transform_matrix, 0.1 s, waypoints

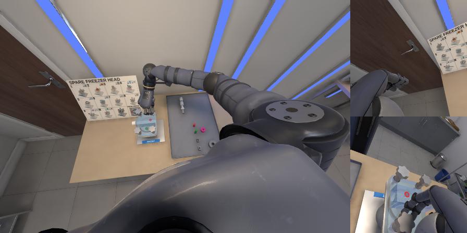R 486 -79 195, 0 0 -100, -66 75 0, 23, tips 12 28 124, 25 66 125, 6 65 124, -9 41 58, -21 40 52. L 415 450 535, 0 0 -100, -100 0 0, 96, tips 15 12 123, 21 -106 124, 4 -106 125, -13 -107 122, -28 -104 102. Base. Head -29 62. Camera 108 -29 791, 41 -22 -89, -48 -88 0
right matrix: -0.747 -0.664 -0.001 0.486 -0.664 0.747 -0.004 -0.079 0.003 -0.003 -1.000 0.195; gripper: 0.023; thumb: 0.012 0.028 0.124; index: 0.025 0.066 0.125; middle: 0.006 0.065 0.124; ring: -0.009 0.041 0.058; little: -0.021 0.040 0.052
left matrix: 0.000 -1.000 -0.001 0.415 -1.000 0.000 -0.001 0.450 0.001 0.001 -1.000 0.535; gripper: 0.096; thumb: 0.015 0.012 0.123; index: 0.021 -0.106 0.124; middle: 0.004 -0.106 0.125; ring: -0.013 -0.107 0.122; little: -0.028 -0.104 0.102
base: 0.000 0.000 0.000
head: -0.503 1.089

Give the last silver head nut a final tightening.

right matrix: -0.893 -0.450 0.005 0.484 -0.450 0.893 -0.007 -0.079 -0.001 -0.009 -1.000 0.196; gripper: 0.007; thumb: 0.018 0.054 0.115; index: 0.022 0.052 0.121; middle: 0.006 0.054 0.121; ring: -0.010 0.040 0.058; little: -0.021 0.041 0.052
left matrix: 0.000 -1.000 0.000 0.414 -1.000 0.000 0.000 0.449 0.000 0.000 -1.000 0.536
head: -0.490 1.084
